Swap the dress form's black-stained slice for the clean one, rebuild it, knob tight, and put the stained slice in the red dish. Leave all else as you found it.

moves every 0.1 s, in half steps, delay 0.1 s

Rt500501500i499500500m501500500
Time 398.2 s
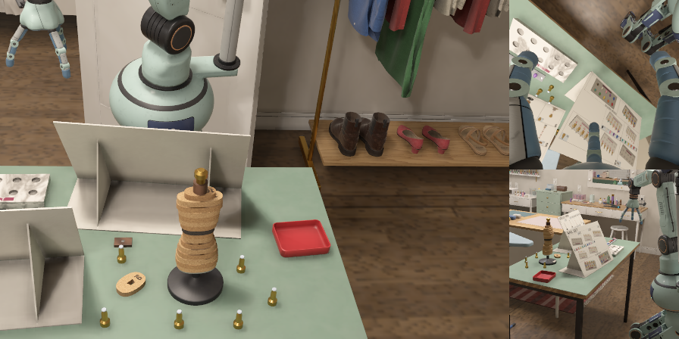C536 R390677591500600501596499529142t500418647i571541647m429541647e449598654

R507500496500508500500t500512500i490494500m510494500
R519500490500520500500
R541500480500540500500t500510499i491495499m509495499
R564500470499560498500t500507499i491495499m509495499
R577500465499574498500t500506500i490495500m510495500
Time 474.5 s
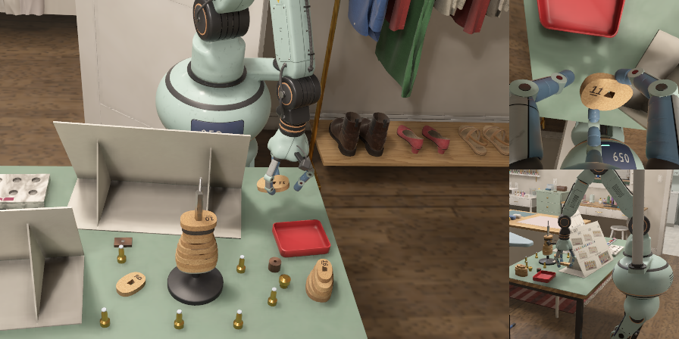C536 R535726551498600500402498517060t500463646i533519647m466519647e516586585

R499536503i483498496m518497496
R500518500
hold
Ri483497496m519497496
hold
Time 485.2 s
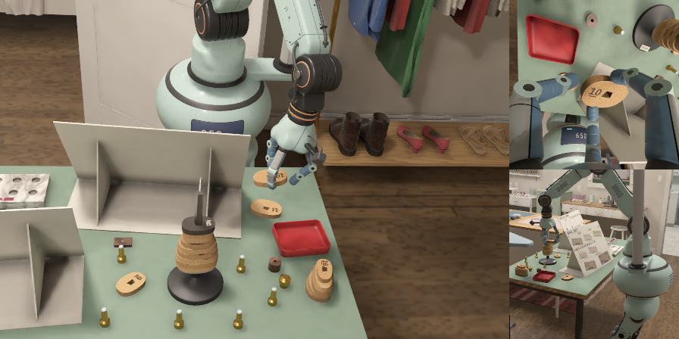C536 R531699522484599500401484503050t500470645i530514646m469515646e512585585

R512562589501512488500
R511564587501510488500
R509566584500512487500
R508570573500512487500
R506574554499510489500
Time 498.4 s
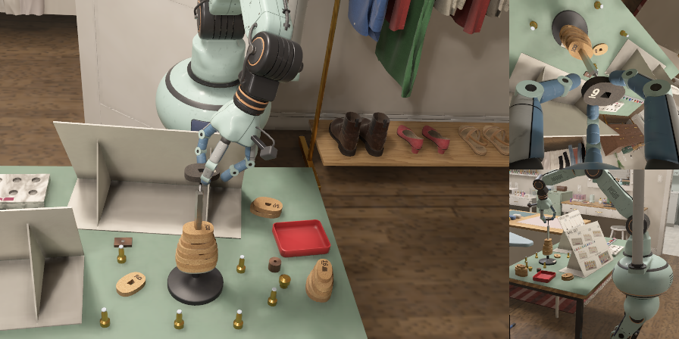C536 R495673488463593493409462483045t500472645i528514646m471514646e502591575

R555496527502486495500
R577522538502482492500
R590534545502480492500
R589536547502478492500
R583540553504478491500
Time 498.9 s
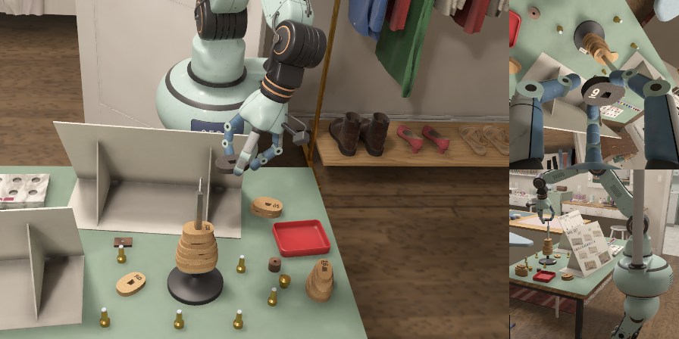C536 R508673495468594490410467472045t500472645i528514646m471514646e506586582

R577544558504480491500
R568548568504478491500
R558550573506474490500
R545552580506474490500
R536556583506476490500
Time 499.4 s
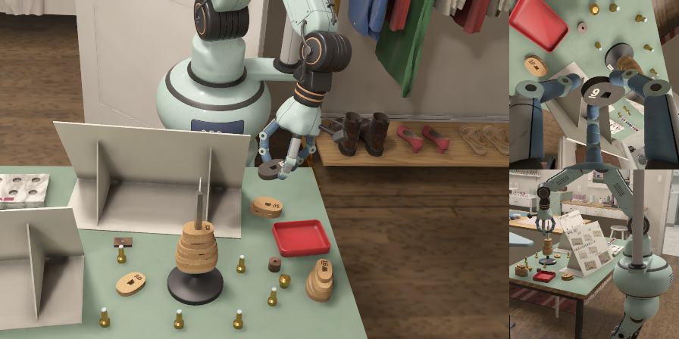C536 R529684511477597487416474453045t500472645i528514646m471514646e511582590

R530558586507476492500
R529558587507476492500
R529556587507476492500
R528556585507478492500
R529558587508478493500
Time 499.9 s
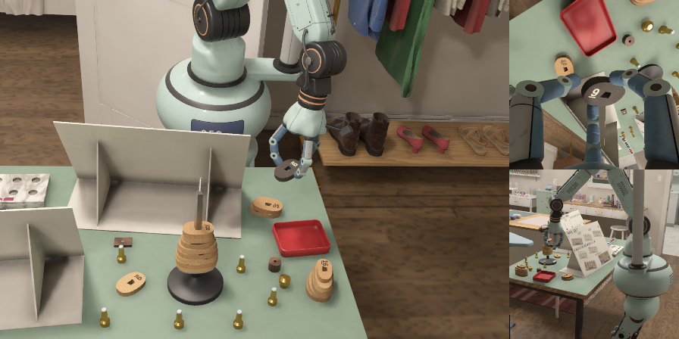C536 R539701536488599489429484431045t500472645i528514646m471514646e513578596

R528556585508478493500
R528558585508478493500
R529558582508478493500
R525554571508478493500
R519554556509478495500
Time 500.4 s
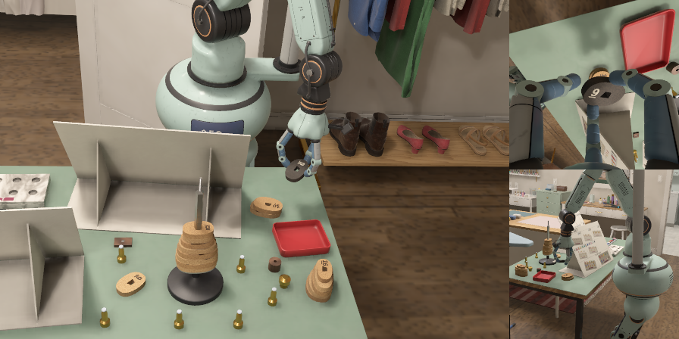C536 R547717560496600493444492417045t500472645i528514646m471514646e519580597

R513564541509480495500
R510570527507484496500
R506558515505488497500
R501538506
R498518501501496497500
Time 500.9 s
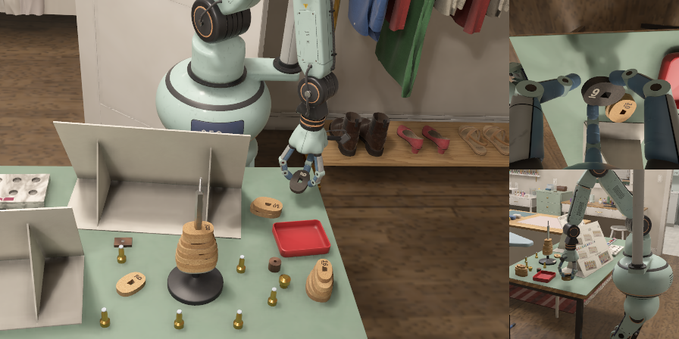C536 R550732570499600499458499409045t500472645i528514646m471514646e528588590

hold
R500500500500500500500
hold
hold
R499512498
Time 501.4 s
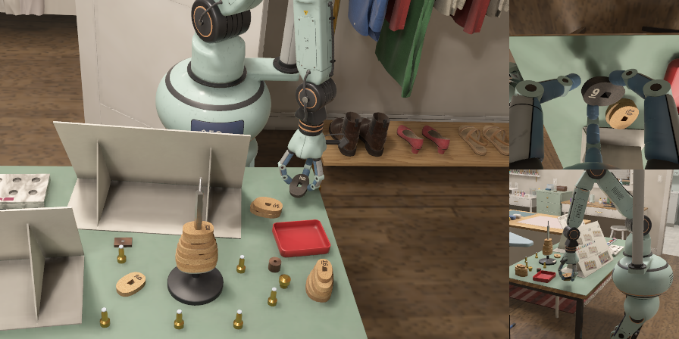C536 R550736570500600500460500408045t500472645i528514646m471514646e529590588

R501526497
R502538499
R502540499
R500534500
R500524500
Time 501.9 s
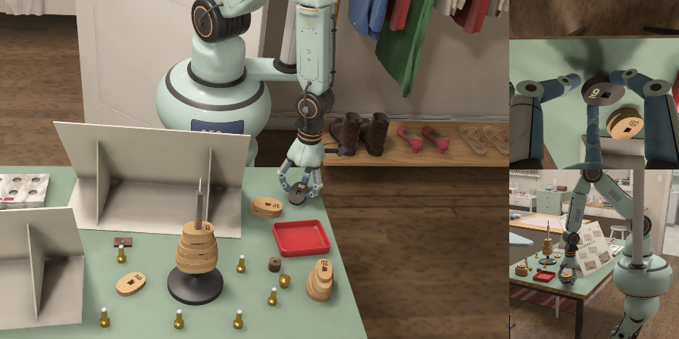C536 R551743570500600500460500408045t500472645i528514646m471514646e533595584

R500512500t500497501i497500499m504500499
Rt500491501i503504500m498504500
R500502500t500488501i506506500m493506500
Ri506506501m492507501
Ri506505501m492506501
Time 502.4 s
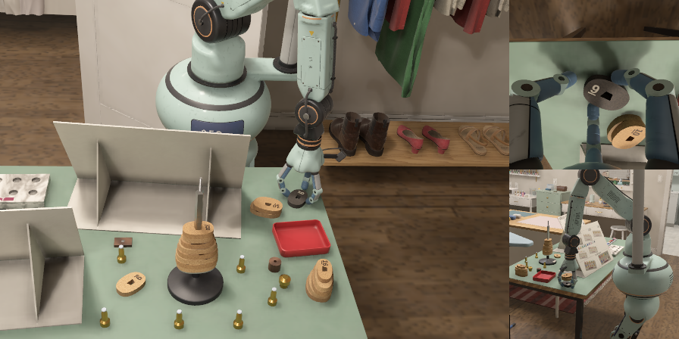C536 R550746570500600500460500408054t500464646i531517646m470516646e534598582

Rt500498501i505504501m494505501
Rm494504501
Ri504503500
R499500498m496503501
R499498498t500499500i502501500
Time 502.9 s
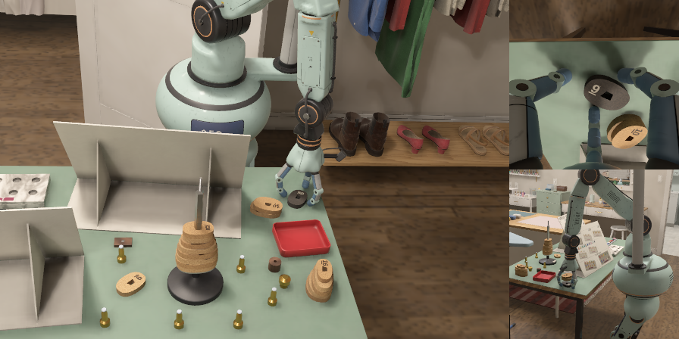C536 R551746570500600500460500408067t500460647i536521647m464521646e534598582

Ri499499500
Ri497498500m501500500
Rm503498500
hold
R500498500m502498500
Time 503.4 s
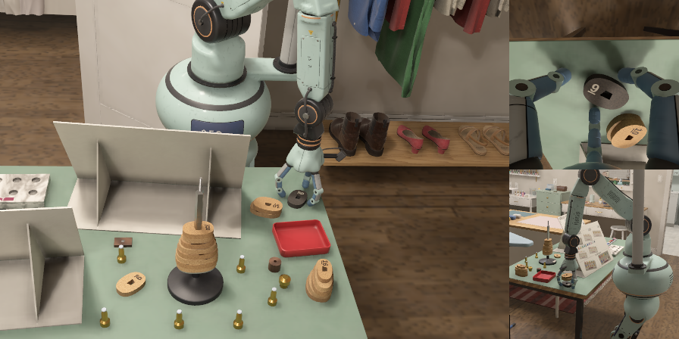C536 R550745570500600500460500408069t500459647i536521647m462523647e534598582

R501486502
R501472502
R498448501
R495428498
R486416494500494500500
